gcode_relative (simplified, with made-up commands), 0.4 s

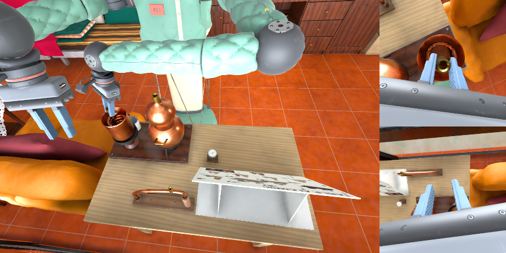R 801 -180 442, 34 3 -94, 9 -100 0, 34. L 578 -215 258, 24 -21 -95, -67 -74 0, 24. Camera 1022 148 762, -58 -8 -81, -3 100 -8

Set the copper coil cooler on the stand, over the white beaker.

T1 G91 G1 X0.0 Y-0.1 Z0.0
T2 G91 G1 X0.1 Y0.7 Z-3.5 A0.5 B0.7 C0.5 S13.6
